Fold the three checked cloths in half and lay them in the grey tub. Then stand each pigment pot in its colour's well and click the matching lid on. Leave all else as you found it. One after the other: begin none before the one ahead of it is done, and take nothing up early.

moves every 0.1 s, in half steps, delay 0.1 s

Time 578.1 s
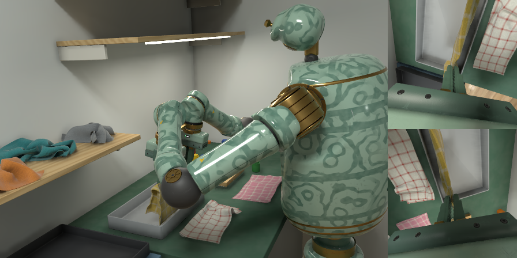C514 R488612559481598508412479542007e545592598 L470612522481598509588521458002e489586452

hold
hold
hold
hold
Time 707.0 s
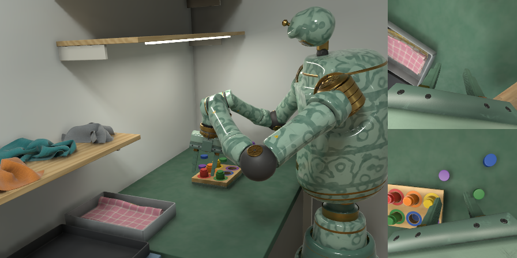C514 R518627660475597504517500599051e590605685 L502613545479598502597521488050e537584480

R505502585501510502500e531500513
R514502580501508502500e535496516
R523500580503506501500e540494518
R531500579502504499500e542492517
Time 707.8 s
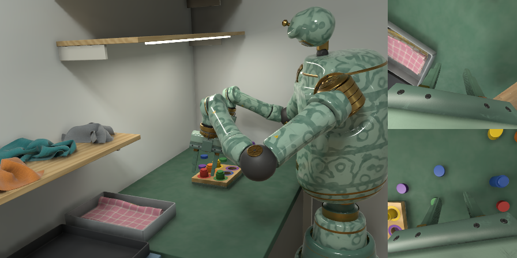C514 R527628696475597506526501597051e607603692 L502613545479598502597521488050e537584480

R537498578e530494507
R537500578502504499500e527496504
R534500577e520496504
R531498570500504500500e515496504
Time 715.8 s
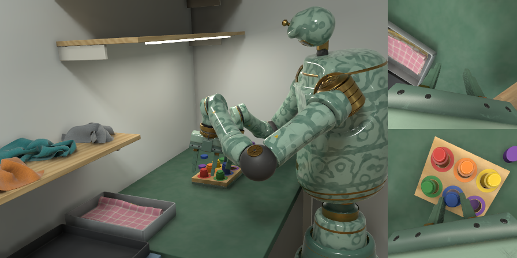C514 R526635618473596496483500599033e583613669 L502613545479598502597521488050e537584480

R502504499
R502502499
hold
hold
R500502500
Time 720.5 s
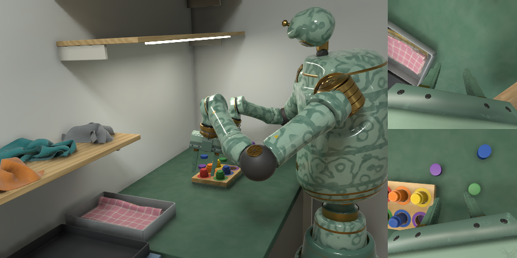C514 R525632661466594506518500598052e603603691 L502613545479598502597521488050e536584480

Re503534465
R499498498501500502500e503550449
Re501552439
Re497548437
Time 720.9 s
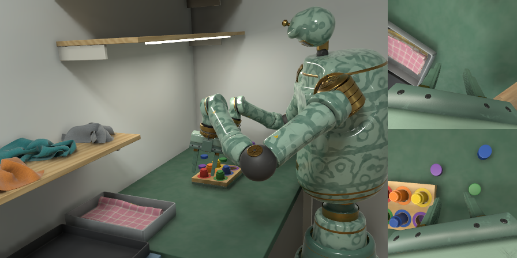C514 R525632661466594506518501598052e604609685 L502613545479598502597521488050e537584480

Re495544433
Re495528455
hold
hold
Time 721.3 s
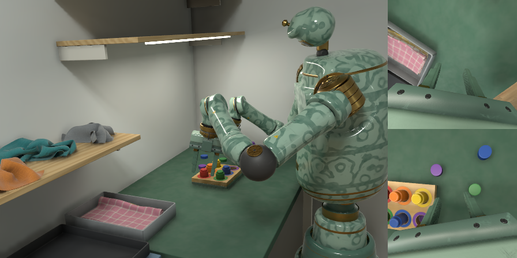C514 R525632661466594506518501598052e604618673 L502613545479598502597521488050e537584480

hold
R504498509
R513498521500502500500
R521500537
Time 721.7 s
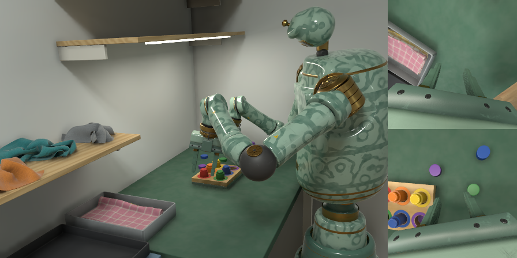C514 R526632662466594506518500598052e604618673 L502613545479598502597521488050e537584480

R528500551500504500500e536494513
R533500557500506500500e541494511
R534500559e543492514
R533500562502504499500e542492512
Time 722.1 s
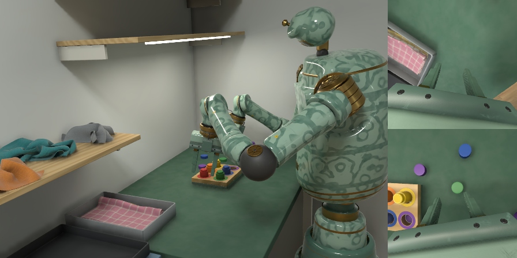C514 R532632673466594507521501598052e612617676 L502613545479598502597521488050e537584480

R536502563502506499500e540492509
R536500558500506500500e539494507
R538500557500506500500e538494505
R542500553e540494500
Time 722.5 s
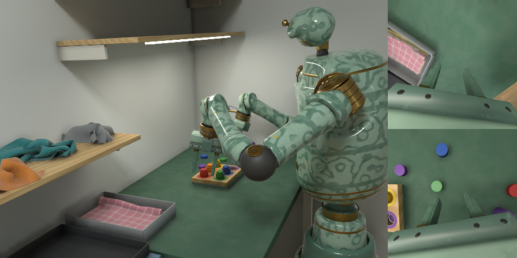C514 R540633687467594508525501597052e621615678 L502613545479598502597521488050e537584480

R547498548
R551498544
R556498541
R557498538e543500483
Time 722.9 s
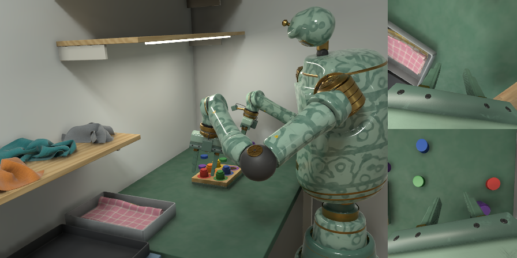C514 R551632697467594508526501597052e630614678 L502613545479598502597521488050e537584480

R557500538
R556500537
R553498534502502499500
R539498525
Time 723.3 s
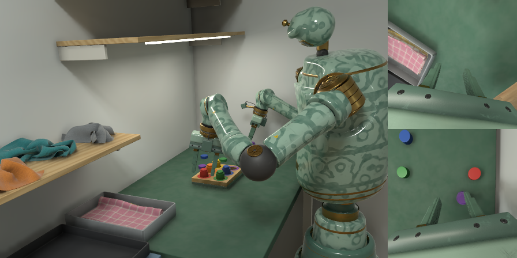C514 R564632705467594509526500597052e639613674 L502613545479598502597521488050e537584480

R524500517
R511500508500500500500
hold
hold
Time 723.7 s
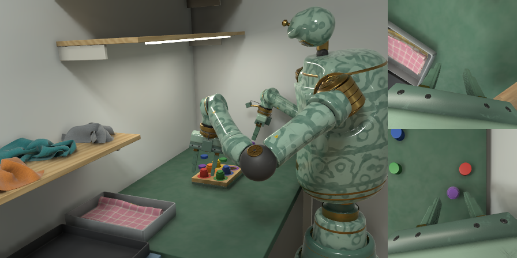C514 R568632708467594509526500596052e643612673 L502613545479598502597521488050e537584480

R498508501
R495518503
R492532502e481522476
R490540503e478528469
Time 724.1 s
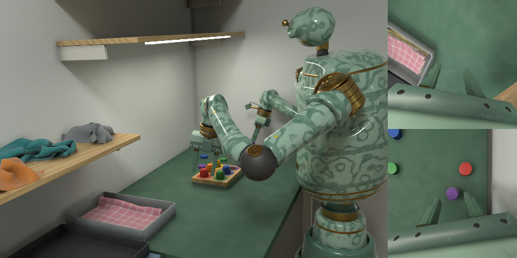C514 R568635709467594509526500596052e643613672 L502613545479598502597521488050e537584480

R490536503
R494524501
R498510501
R500502500
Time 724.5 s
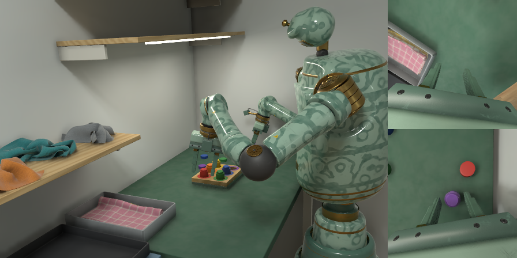C514 R566642709467594509526500596052e639618667 L502613545479598502597521488050e537584480

hold
hold
R500498500500500500492
hold
R501500502
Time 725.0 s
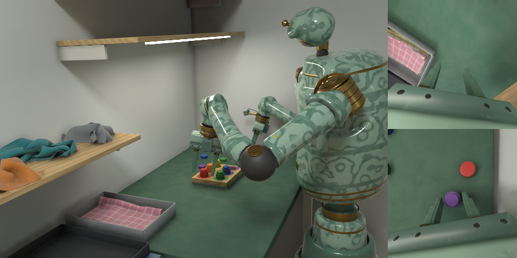C514 R566642709467594509526500596044e639618666 L502613545479598502597521488050e537584480

hold
R502500499500500500493
hold
R500498500
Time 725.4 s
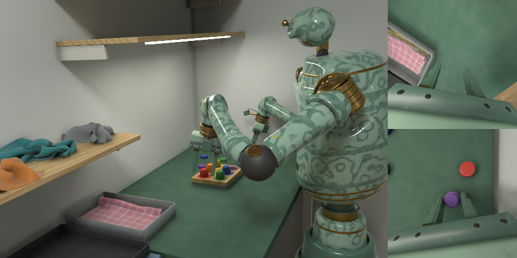C514 R566642709467594509526500596037e639618666 L502613545479598502597521488050e537584480

hold
R500500500501500502490
hold
R502500499500500500500
hold
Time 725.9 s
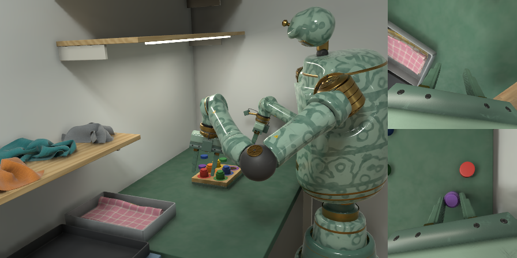C514 R566642709466594509526500596033e639618666 L502613545479598502597521488050e537584480

hold
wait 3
R496494496
R490486489
R478478479
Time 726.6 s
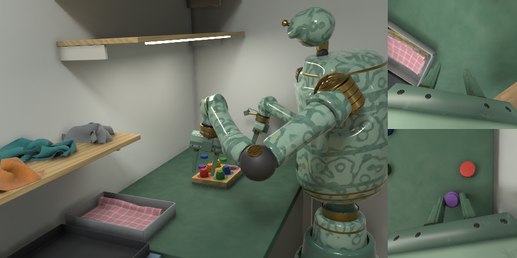C514 R566642709467594509527500596033e639618666 L502613545479598502597521488050e537584480

R466474468500498500500
R454478458e471498519
R446486451498498501500e462504514
R442490446498496501500e458504514
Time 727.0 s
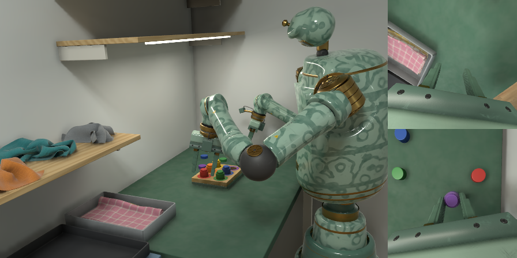C514 R558637703467594509526499597033e635617670 L502613545479598502597521488050e537584480

R441490445500496500500e455504514
R446490442e455502509
R452490437498496501500e459504503
R463490431498488501500e467504501
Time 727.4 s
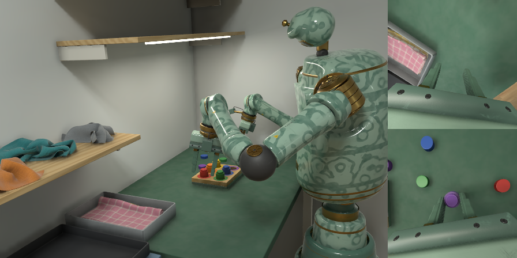C514 R545635690467594509524499597033e626617673 L502613545479598502597521488050e537584480

R473492424500480500500e473504500
R481492422500478500500e477504498
R486490420498480501500e478504496
R489490416498478501500e475504495
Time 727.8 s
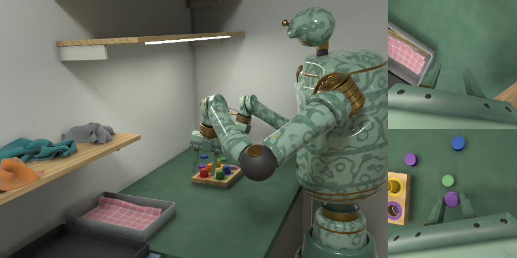C514 R538634674466594505512499599033e619618673 L502613545479598502597521488050e537584480

R489492416500478500500e471504492
R490494418500482500500e468506489
R491496415497484499500e467508483
R492498417497484499500e465510480
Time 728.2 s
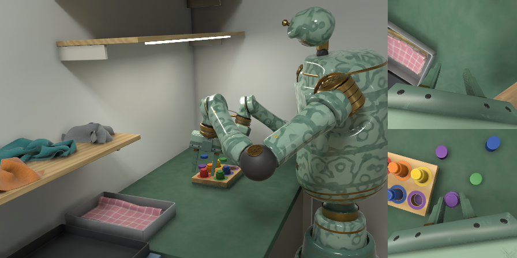C514 R536632658466594501499499600033e613619671 L502613545479598502597521488050e537584480

R491498420500486500500e463502489
R493502423500488500500e463498498
R494504431498490501500
R497506450498492501500
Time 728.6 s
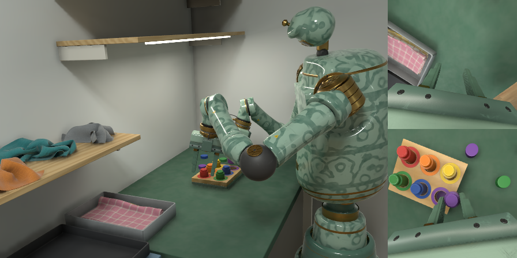C514 R533632640466594497488499599033e604620669 L502613545479598502597521488050e537584480

R498504470
R499500485
hold
hold
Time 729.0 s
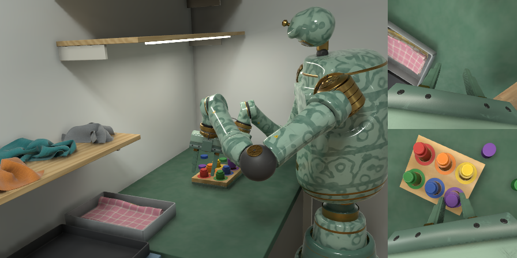C514 R532633630466594495483499599033e602621665 L502613545479598502597521488050e537584480

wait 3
R501500502
hold
R501500502
hold
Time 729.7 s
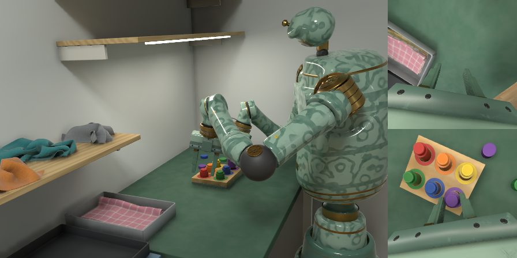C514 R532633631466594495483499599033e602621666 L502613545479598502597521488050e537584480

hold
R500502500
R501506502
R503508501
R503508501
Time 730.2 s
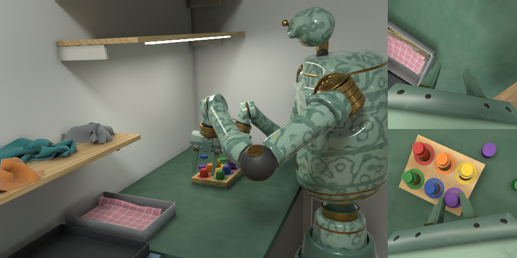C514 R532634631466594495483500599033e602622665 L502613545479598502597521488050e537584480

R503510501
R501510502
R500508500
R500506500
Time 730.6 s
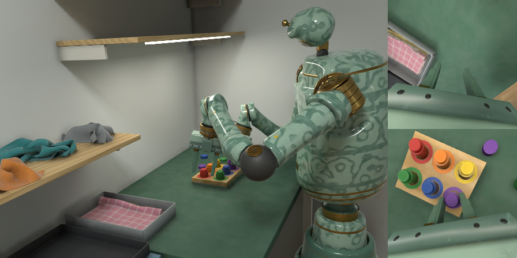C514 R533636631466594495483500599033e604622665 L502613545479598502597521488050e537584480

hold
hold
hold
R502502499
R502504499
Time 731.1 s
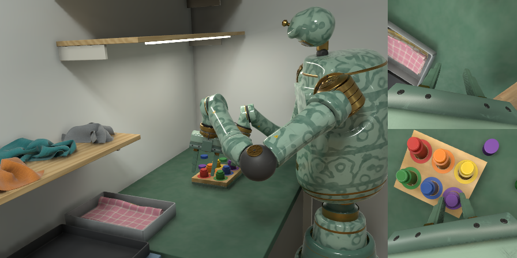C514 R532637631466594495483499599033e605622665 L502613545479598502597521488050e537584480

R500506500
R500506500
R500506500
R500506500
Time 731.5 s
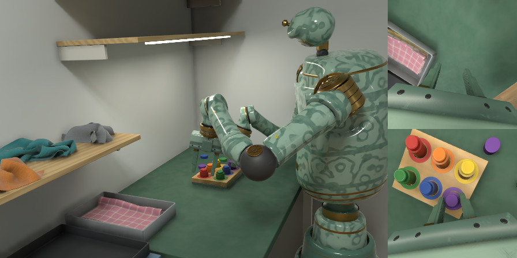C514 R532638631466594495483500599033e606622665 L502613545479598502597521488050e537584480

hold
hold
hold
R502502499500500500515
hold
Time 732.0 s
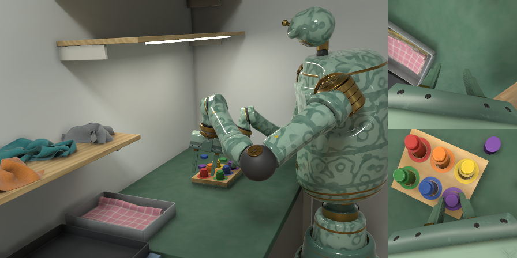C514 R532639631466594495483500599033e606622665 L502613545479598502597521488050e537584480

hold
R500500500
hold
hold
R501488502
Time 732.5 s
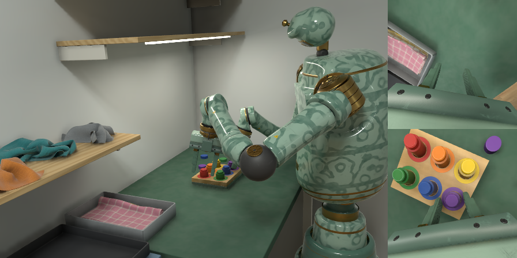C514 R532639631466594495483500599048e606622665 L502613545479598502597521488050e537584480

R501476502
R499462507
R495454516499502498503e461478533
R488462533499510494500e454456564
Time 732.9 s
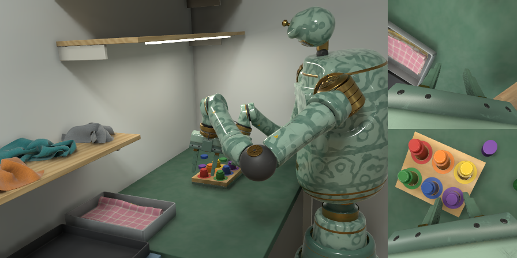C514 R532634632466594495483500599048e604621666 L502613545479598502597521488050e537584480

R481480552502520490504e460444576
R473492563502524490500e471454557
R464498563500524491500e477470530
R455500556498522492500e473482509
